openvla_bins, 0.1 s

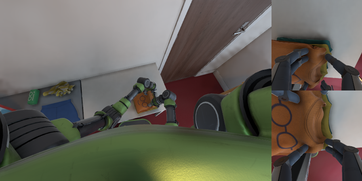R 162 128 928, -1 32 95, 97 -24 9, 45, tips 0 -32 145, 12 30 146, -12 30 147. L 127 17 971, 1 41 91, 97 -23 10, 43, tips 0 30 145, 12 -30 146, -12 -29 146. Base. Camera 990, 0 -37 -93

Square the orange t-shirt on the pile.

127 127 126 128 128 128 88 128 128 128 128 128 128 128 128 128 128 127 125 128 128 128 87 128 128 128 128 128 128 128 128 128 128 128 128
